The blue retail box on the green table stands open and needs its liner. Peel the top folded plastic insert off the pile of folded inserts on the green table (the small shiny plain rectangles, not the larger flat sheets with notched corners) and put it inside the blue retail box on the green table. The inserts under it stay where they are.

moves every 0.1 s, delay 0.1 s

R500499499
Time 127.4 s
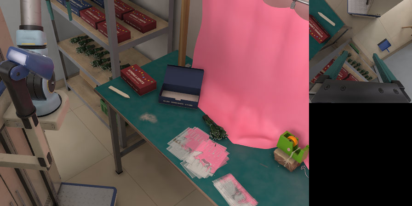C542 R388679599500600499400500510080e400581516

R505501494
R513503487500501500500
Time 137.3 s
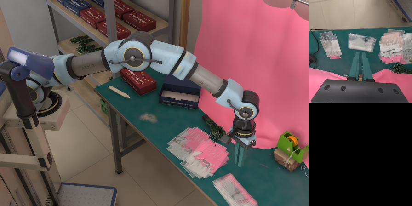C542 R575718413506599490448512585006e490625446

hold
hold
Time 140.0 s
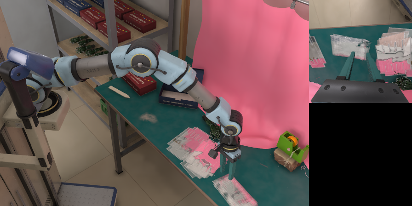C542 R570750422506599489449512585035e495635451

R500518501500502500500
R500517501
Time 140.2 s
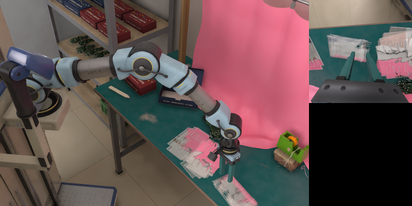C542 R570754422506599489450512586035e496638451

R500514500
R500511500
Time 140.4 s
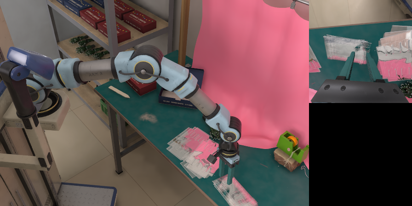C542 R570758422506599489450512586035e496641451

R500507500
R498504502
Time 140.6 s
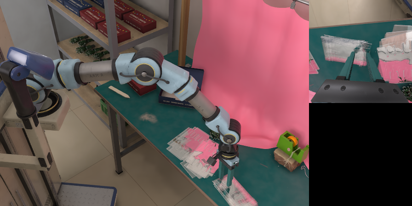C542 R570759422506599489450512586035e497642450

R497500503500500500493
R498498504
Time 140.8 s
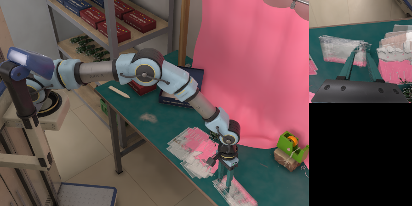C542 R569760423506599489450512586032e497642451

R498498503500500499488
R497499503
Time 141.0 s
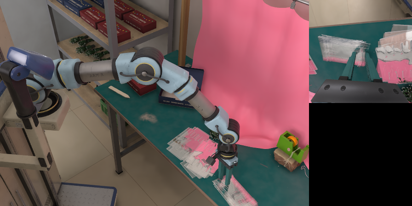C542 R569760424506599489450513586023e497642451

R497499504500500500492
R498499504
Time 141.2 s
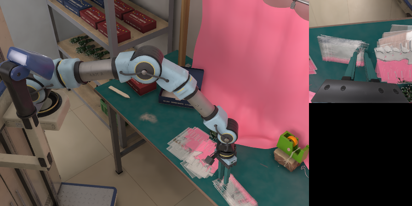C542 R569760425507599489450513586012e496641452

R498499503
R498499502
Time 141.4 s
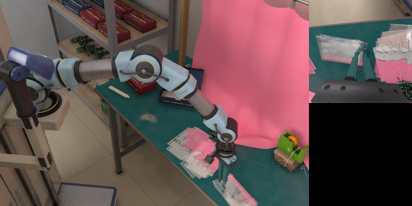C542 R568760425506599489450513586012e496640453

hold
hold
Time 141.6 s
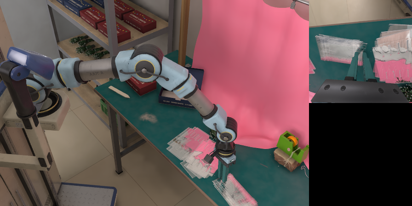C542 R568760426506599489450513586012e496640453

R499499499500500500495
hold
hold
